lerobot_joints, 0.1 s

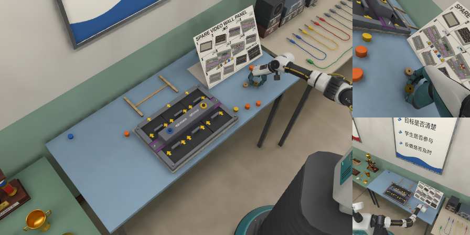R joints 9 55 58 76 -47 -36, 399 -645 15, 0 0 -100, 100 0 0, 19, tips 16 29 124, 24 64 125, 6 62 125, -10 40 64, -21 39 58. Torso joints 398. Base. Camera 431 588 1367, 19 -54 -82, -95 -32 -1
{"j1.pos": 8.8, "j2.pos": 55.1, "j3.pos": 58.1, "j4.pos": 76.4, "j5.pos": -47.4, "j6.pos": -36.0, "grip.pos": 20, "thumb_x.pos": 15.6, "thumb_y.pos": 29.0, "thumb_z.pos": 123.7, "index_x.pos": 23.7, "index_y.pos": 63.6, "index_z.pos": 125.0, "middle_x.pos": 6.1, "middle_y.pos": 62.2, "middle_z.pos": 125.3, "ring_x.pos": -9.7, "ring_y.pos": 40.0, "ring_z.pos": 64.2, "little_x.pos": -21.0, "little_y.pos": 38.9, "little_z.pos": 58.0, "t1.pos": 397.7, "forward.pos": 0.0, "left.pos": 0.0, "turn_left.pos": 0.0}

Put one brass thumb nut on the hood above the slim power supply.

{"j1.pos": 7.1, "j2.pos": 56.7, "j3.pos": 60.6, "j4.pos": 77.1, "j5.pos": -47.3, "j6.pos": -33.9, "grip.pos": 4, "thumb_x.pos": 16.4, "thumb_y.pos": 42.6, "thumb_z.pos": 119.8, "index_x.pos": 22.7, "index_y.pos": 57.9, "index_z.pos": 123.3, "middle_x.pos": 5.6, "middle_y.pos": 54.8, "middle_z.pos": 122.3, "ring_x.pos": -9.7, "ring_y.pos": 40.0, "ring_z.pos": 61.4, "little_x.pos": -20.1, "little_y.pos": 39.4, "little_z.pos": 55.1, "t1.pos": 397.7, "forward.pos": 0.2, "left.pos": 0.0, "turn_left.pos": 0.0}
